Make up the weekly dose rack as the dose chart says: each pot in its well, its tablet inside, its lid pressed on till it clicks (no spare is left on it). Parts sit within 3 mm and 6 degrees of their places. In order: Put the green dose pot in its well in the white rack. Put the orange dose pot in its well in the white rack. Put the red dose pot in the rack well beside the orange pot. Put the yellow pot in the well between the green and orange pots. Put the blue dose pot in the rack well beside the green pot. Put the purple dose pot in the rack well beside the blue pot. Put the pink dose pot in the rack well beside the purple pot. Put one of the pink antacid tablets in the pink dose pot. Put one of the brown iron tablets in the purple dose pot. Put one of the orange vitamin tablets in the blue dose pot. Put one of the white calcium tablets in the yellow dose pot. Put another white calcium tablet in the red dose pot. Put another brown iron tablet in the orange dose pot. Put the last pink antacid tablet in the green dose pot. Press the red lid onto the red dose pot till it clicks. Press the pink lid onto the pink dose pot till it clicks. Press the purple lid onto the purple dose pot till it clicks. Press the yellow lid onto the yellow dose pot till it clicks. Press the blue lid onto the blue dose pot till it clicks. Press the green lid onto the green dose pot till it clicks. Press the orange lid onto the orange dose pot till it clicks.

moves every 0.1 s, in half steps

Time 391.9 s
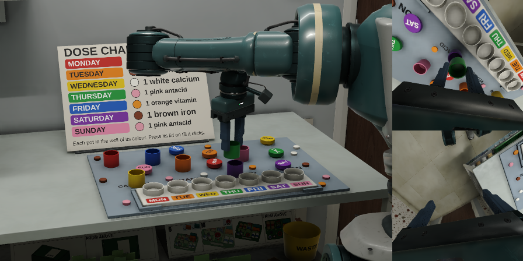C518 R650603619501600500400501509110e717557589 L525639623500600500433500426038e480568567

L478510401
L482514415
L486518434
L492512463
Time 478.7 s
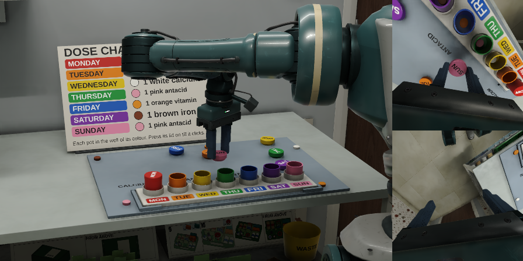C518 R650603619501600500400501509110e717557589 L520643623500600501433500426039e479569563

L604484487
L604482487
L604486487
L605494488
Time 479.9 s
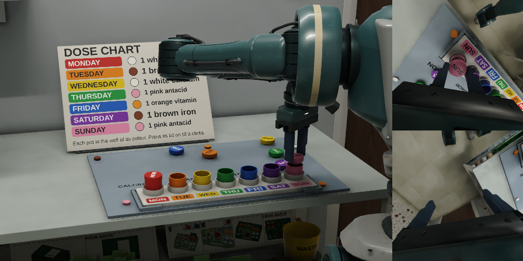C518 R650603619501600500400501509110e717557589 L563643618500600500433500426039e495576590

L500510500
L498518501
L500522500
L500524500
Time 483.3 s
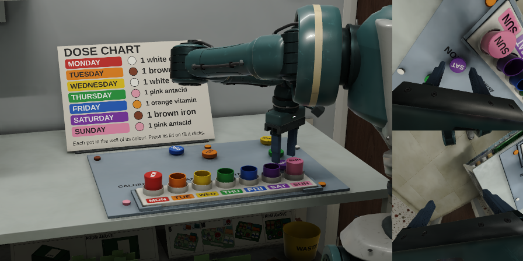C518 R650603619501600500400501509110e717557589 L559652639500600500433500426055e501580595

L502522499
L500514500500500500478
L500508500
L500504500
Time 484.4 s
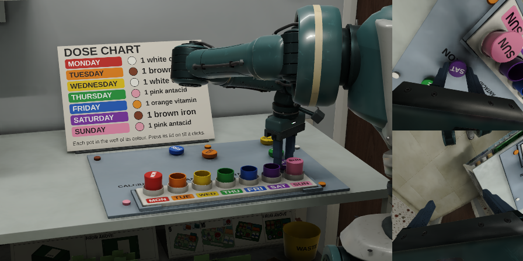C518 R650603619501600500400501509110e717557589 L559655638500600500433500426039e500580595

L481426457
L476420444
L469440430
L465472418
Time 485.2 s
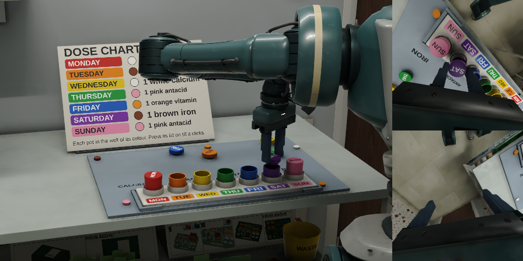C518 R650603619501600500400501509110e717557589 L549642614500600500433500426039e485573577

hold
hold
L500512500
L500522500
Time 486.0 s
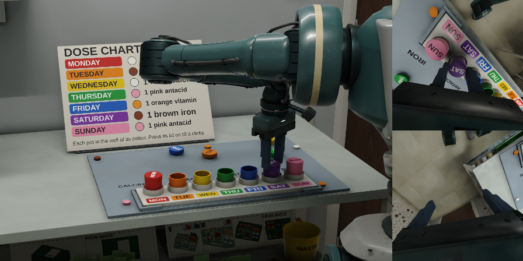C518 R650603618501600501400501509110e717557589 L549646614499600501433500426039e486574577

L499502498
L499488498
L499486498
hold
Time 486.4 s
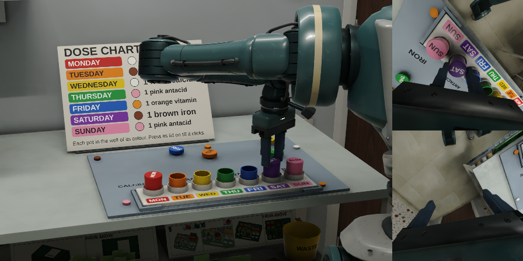C518 R650603619501600500400501509110e717557589 L549644614500600500433500426039e485574577

hold
hold
L500508500
L500514500500500500511
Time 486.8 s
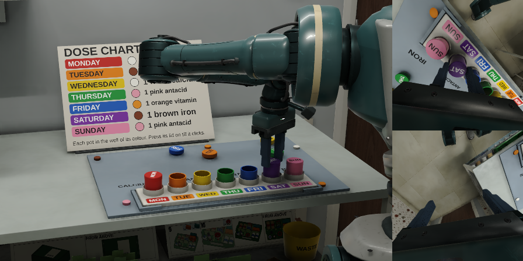C518 R650603619501600500400501509110e717557589 L549645613500600500433500426040e485574577

L500512500
hold
hold
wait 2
L500472504
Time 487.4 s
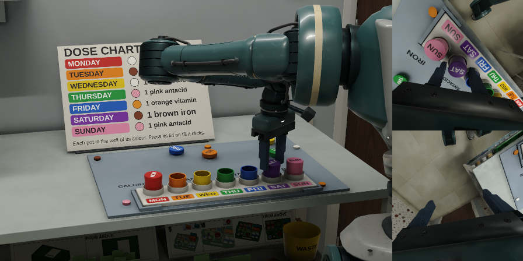C518 R650603619501600500400501509110e717557589 L549646613500600500433500426050e485574577

L501448513500500500505
L502450543e511482522
L505468574501500502500e526488543
L507492594
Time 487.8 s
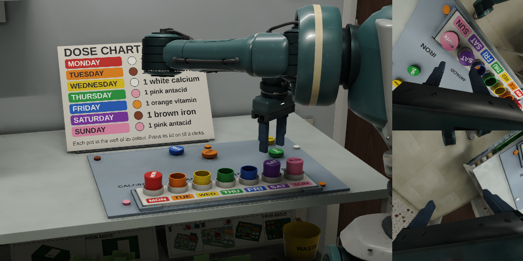C518 R650603618501600501400501509110e717557589 L549637620500600500433500426055e488571581

L508512598
L508520598
L508522598501500502500
L509522600
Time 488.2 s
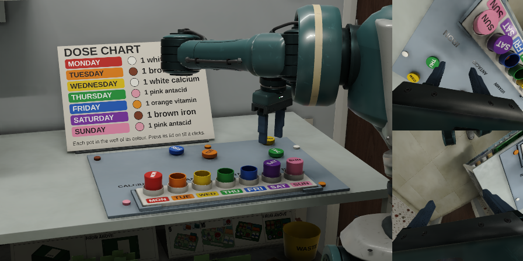C518 R650603619501600500400501509110e717557589 L551640644499600500433499426055e497574593

L507522601503500501500
L507522601
L507524601504500502500
L509524600
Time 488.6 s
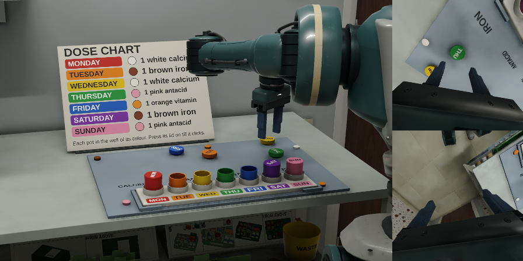C518 R650603619501600500400501509110e717557589 L552645665498600501433499426055e511577604

L508526598
L507528585
L504528565
L501518537
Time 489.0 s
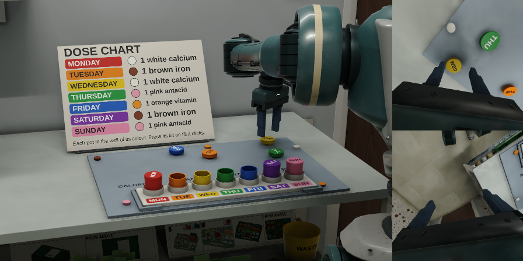C518 R650603619501600500400501509110e717557589 L553650683498600501433499426055e532580613

hold
hold
hold
L500502500
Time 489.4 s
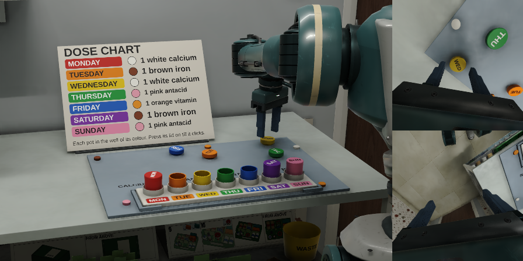C518 R650603619501600500400501509110e717557589 L553651685498600502433500426055e535580613

hold
L500508500
L500522500
L500528500
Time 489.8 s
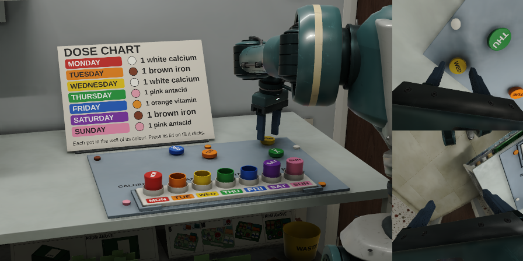C518 R650603619501600500400501509110e717557589 L553654684498600502433500426055e536581613

L500520500
L500510500501500502478
L500506500
hold
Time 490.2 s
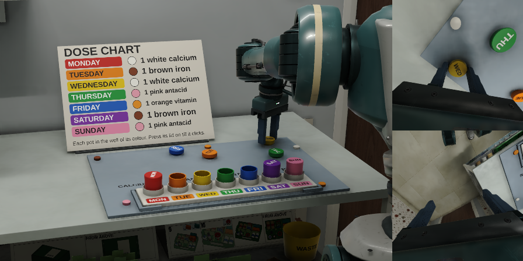C518 R650603619501600500400501509110e717557589 L553656685497600502433499426040e537582613

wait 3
L500500500500500500493
L500500500500500500504
hold
hold
L488484479
L473468455
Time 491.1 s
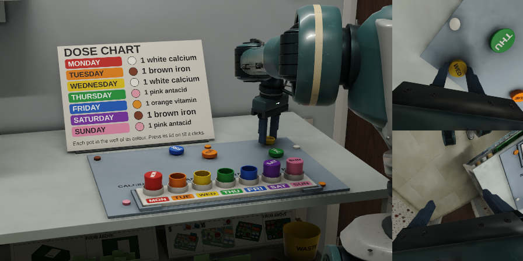C518 R650603619501600500400501509110e717557589 L553655683496600502433499426039e533582612

L458464430
L453470414499500498500
L449476407
L445482405
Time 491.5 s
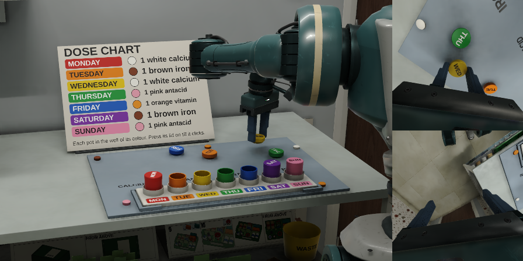C518 R650603619501600500400501509110e717557589 L543648666497600503433500426039e508578601

L445486405
L447488404
L447488404
L445486405
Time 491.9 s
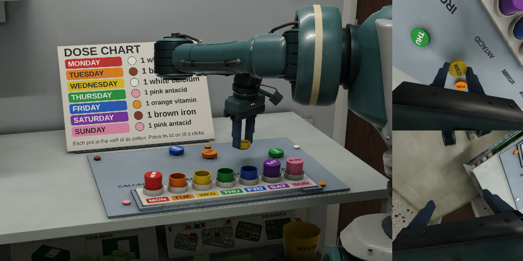C518 R650603619501600500400501509110e717557589 L532645646497600503433500426039e491574585

L445486405
L445486405
L447488404
L448488405
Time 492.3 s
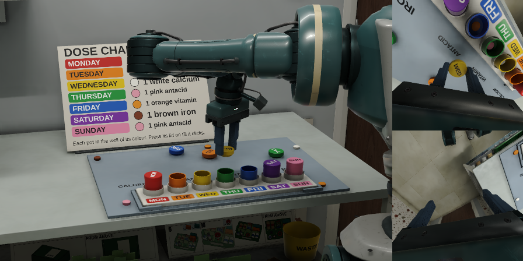C518 R650603619501600500400501509110e717557589 L520642625497600503433500426039e479569565

L446490406
L447494408
L454504420
L465512437
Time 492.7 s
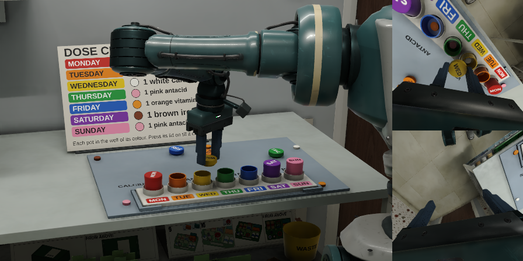C518 R650603619501600500400501509110e717557589 L509641606497600502433500426039e475561544

L481510465e498490462
L494504490e499500487
Le499502498
L500500500
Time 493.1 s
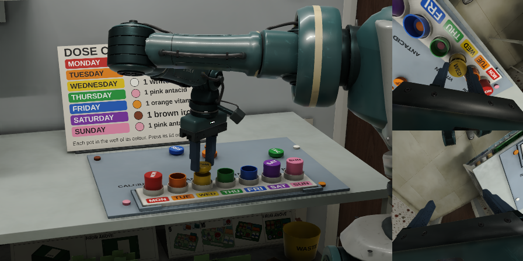C518 R650603619501600500400501509110e717557589 L507643601497600502433500426039e475560539

L500502500
L500510500
L498518501
L498522501
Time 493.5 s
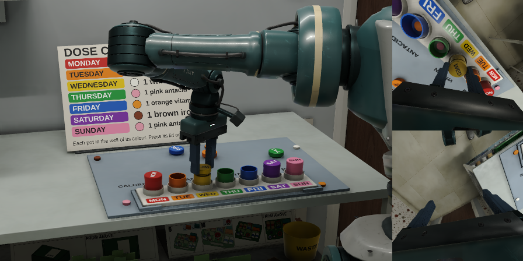C518 R650603619501600500400501509110e717557589 L507645602497600502433499426039e475560540

L500522500
L500518500
L500514500500500500500
L500500500
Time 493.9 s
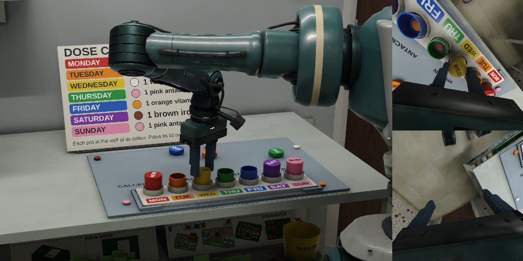C518 R650603618501600501400501509110e717557589 L507646602497600502433499426039e475561541

L500486500
L500484500
hold
hold
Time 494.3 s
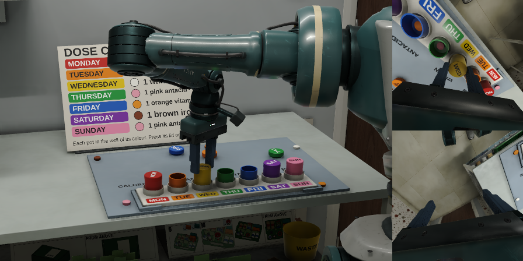C518 R650603619501600500400501509110e717557589 L507644602497600502433499426039e475560540

hold
L500508500
L500514500500500500511
L500512500
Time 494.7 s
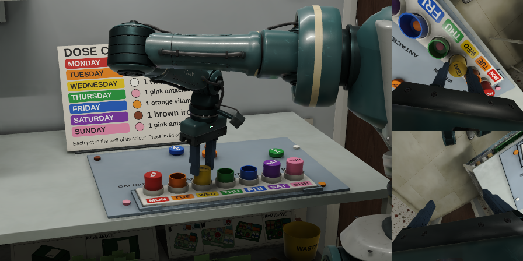C518 R650603619501600500400501509110e717557589 L507645601497600502433499426039e475561541

hold
hold
hold
hold
L499472503
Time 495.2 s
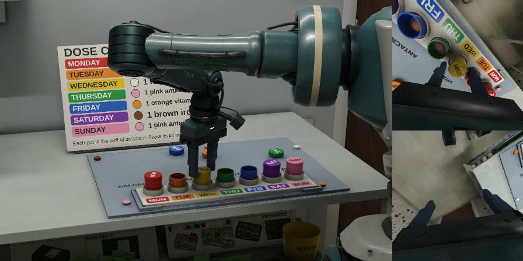C518 R650603619501600500400501509110e717557589 L507646602497600502433499426050e475561541

L497446514500500500505
L487450545
L479472578499500498500
L474498597
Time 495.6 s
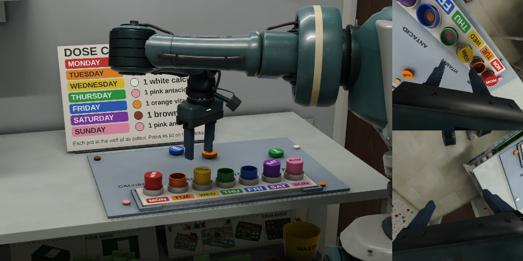C518 R650603619501600500400501509110e717557589 L504637611497600502433500426055e475562544

L473516603499500498500
L473524603e515524587
L473526603500500500500
L473524603500500500500
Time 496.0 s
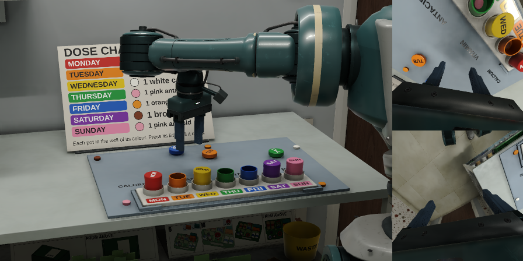C518 R650603619501600501400501509110e717557589 L498641633499600501433500426055e478567563

L474528600
L472528601500500500500
L473530598
L477530586
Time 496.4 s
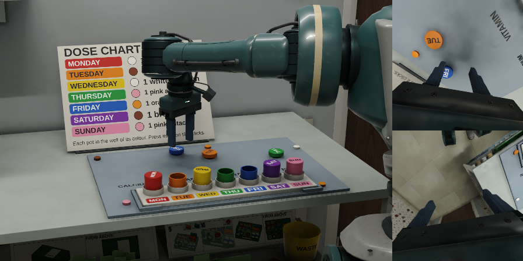C518 R650603619501600500400501509110e717557589 L492647654500600500433500426055e488573582

L480528568
L488518538
L496508512501500502500
hold
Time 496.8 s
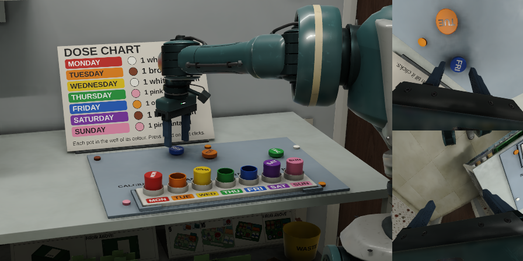C518 R650603619501600500400501509110e717557589 L490651663500600500433500426055e496577591

L497502499
L497502499500500500500
hold
L500502500
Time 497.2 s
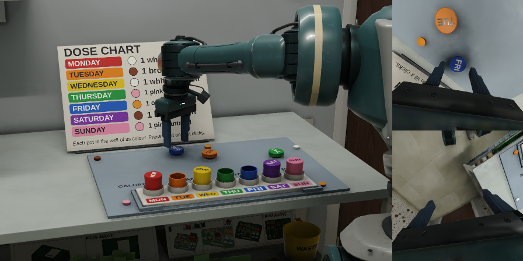C518 R650603619501600500400501509110e717557589 L490651663500600500433500426055e496577591

L500514500
L500524500
L500524500
L500514500500500500478
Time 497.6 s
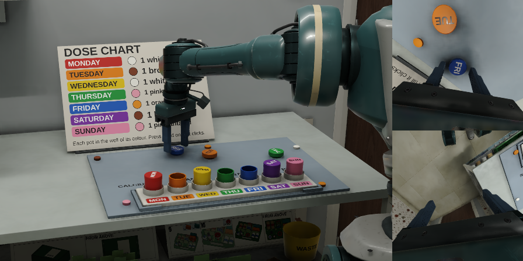C518 R650603619501600500400501509110e717557589 L490655663500600500433500426055e497579592

L500508500
L500504500
hold
hold
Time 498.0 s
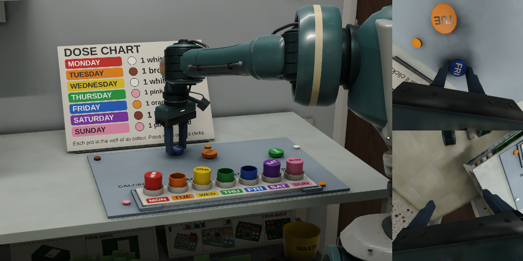C518 R650603619501600500400501509110e717557589 L490655663500600500433500426040e497579592

L516486481500500500493
L534470459500500500504
L547462439
L559464427
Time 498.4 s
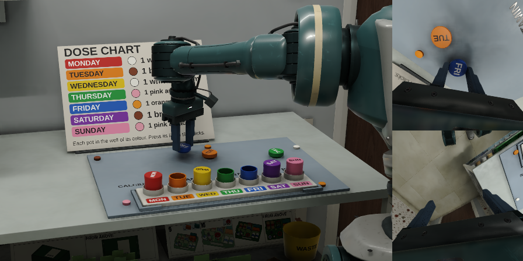C518 R650603619501600500400501509110e717557589 L496651656499600500433500426040e490575584

L565472421
L566478420
L567480418
L567480418
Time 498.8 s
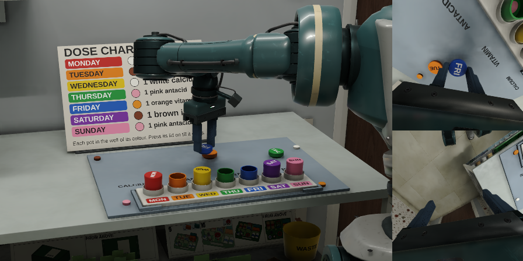C518 R650603619501600500400501509110e717557589 L510645639499600501433500426040e482571572

L568480419
L568480419
L567484418
L565490419
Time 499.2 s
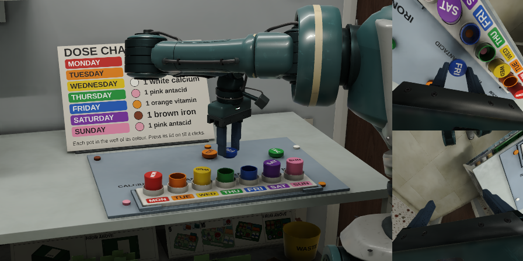C518 R650603619501600500400501509110e717557589 L525641622500600501433500426040e479569565

L558500430
L544510445
L524510469
L508504490
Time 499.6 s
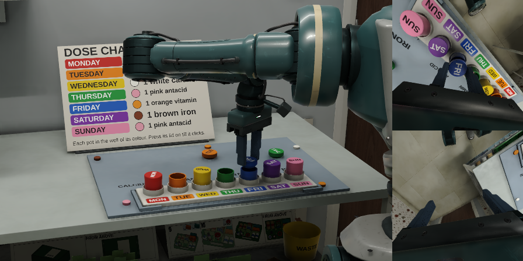C518 R650603619501600500400501509110e717557589 L534642610500600500433500426040e479569563

hold
hold
hold
hold
L500510500
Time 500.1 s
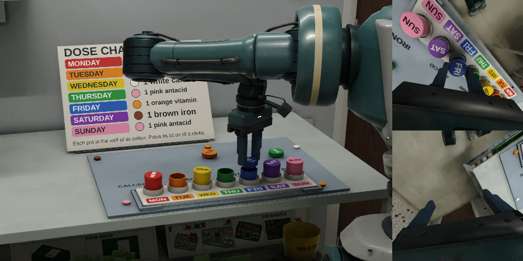C518 R650603619501600500400501509110e717557589 L534643610500600500433500426040e479569563

L500518500e500498504
L500524500e502498508
L501522502
L502518499
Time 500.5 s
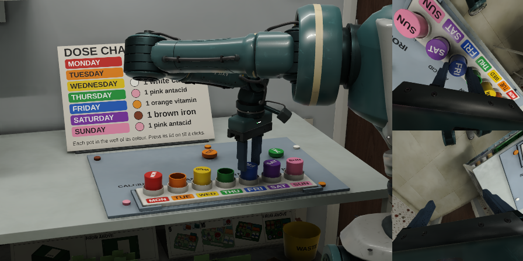C518 R650603618501600501400501509110e717557589 L534646610499600500433500426040e479569565

L500514500
L500500500
L500486500
L500484500
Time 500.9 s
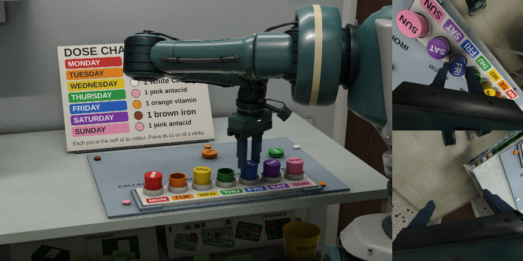C518 R650603619501600500400501509110e717557589 L535644610500600500433500426040e479569564

hold
hold
hold
L500508500
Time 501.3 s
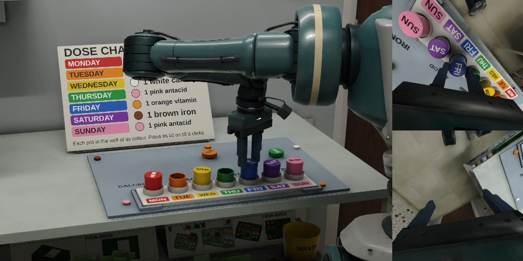C518 R650603619501600500400501509110e717557589 L535644610500600500433500426040e479569564

L500516500500500500510
hold
L500504500
hold
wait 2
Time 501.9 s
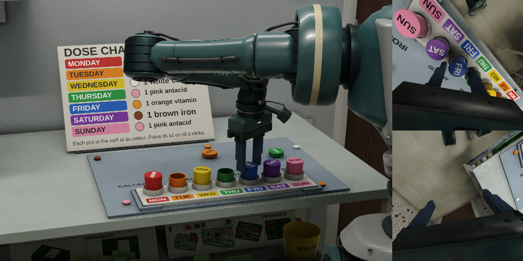C518 R650603619501600500400501509110e717557589 L535646610500600500433500426050e479569564

L501474502
L504450507500500500505
L515452533
L528468562
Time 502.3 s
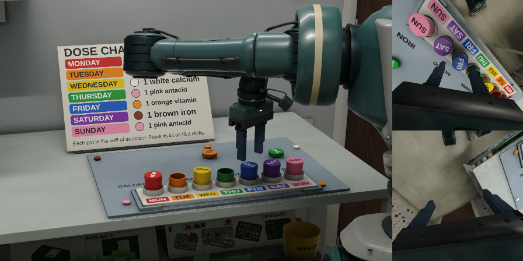C518 R650603618501600501400501509110e717557589 L536638613500600500433500426055e480568566

L537492581
L539514584
L539524584
L537526585e549512571
